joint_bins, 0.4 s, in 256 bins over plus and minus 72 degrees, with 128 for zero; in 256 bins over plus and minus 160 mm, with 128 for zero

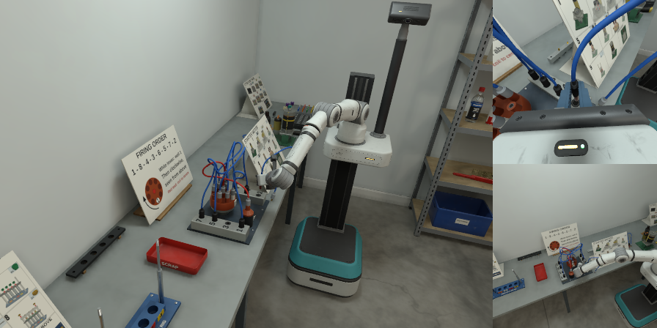R joints 20 73 53 -47 95 138, 580 -360 940, -69 -53 -49, -60 80 -1, 13. Torso joints 589. Base. Camera 1935 -61 1716, -86 -24 -45, -30 95 6

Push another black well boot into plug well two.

128 132 124 128 128 128 0 128 128 128 128
